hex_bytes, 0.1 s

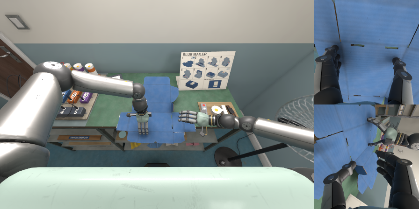R 157 578 305, -87 41 28, -45 -89 -9, 51, tips 0 -35 145, 23 33 146, 0 33 146, -23 33 146. L -88 667 321, 1 100 1, 1 -1 100, 126, tips 0 76 144, 23 -74 147, 0 -74 147, -23 -74 146. Base. Head 0 54. Camera 683, 0 81 58, 100 0 0

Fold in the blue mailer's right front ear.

8E47A378A7E67D5871993800800800800800800800800800800800800800800800800800800130800800800800800800800800800800800800800800800800800
